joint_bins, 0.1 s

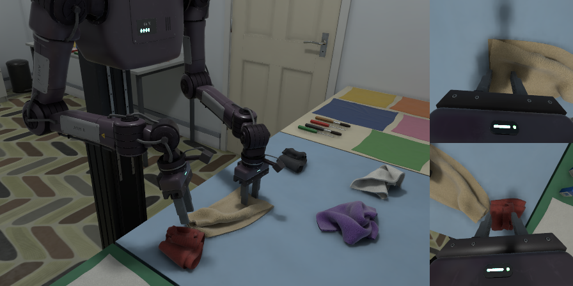R joints -19 9 -6 116 -35 -78 16, 382 -166 881, 26 5 -96, 48 -87 9, 44. L joints -1 2 -20 87 -15 -85 27, 410 93 798, 0 0 -100, -13 -99 0, 41. Torso joints 860. Base. Camera 852 -689 1425, -53 72 -45, 80 60 2

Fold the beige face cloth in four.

128 128 128 128 128 128 128 102 128 128 128 128 128 128 128 81 128 128 128 128
